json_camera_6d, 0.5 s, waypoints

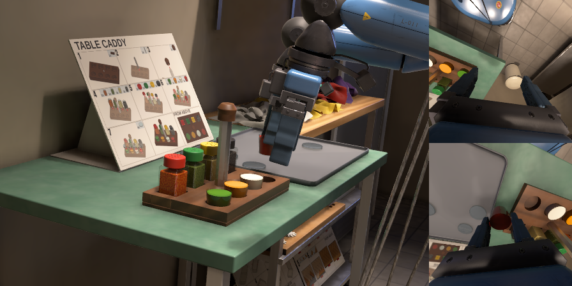R 119 -15 1534, -26 94 23, 1 24 -97, 46. L 107 8 1092, -25 94 25, -20 20 -96, 94. Base. Camera 422, 8 -97 -23
{"right": {"position": [0.119, -0.015, 1.534], "rotation": [0.967, 0.247, 0.067, 0.007, 0.237, -0.971], "gripper": 0.046}, "left": {"position": [0.107, 0.008, 1.092], "rotation": [0.947, 0.289, -0.139, -0.202, 0.203, -0.958], "gripper": 0.094}, "base": [0.000, 0.000, 0.000]}

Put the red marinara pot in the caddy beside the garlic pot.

{"right": {"position": [0.107, 0.022, 1.453], "rotation": [0.927, 0.178, 0.329, 0.284, 0.240, -0.928], "gripper": 0.043}, "left": {"position": [0.107, 0.009, 1.091], "rotation": [0.945, 0.294, -0.146, -0.211, 0.205, -0.956], "gripper": 0.094}, "base": [0.000, 0.000, 0.000]}
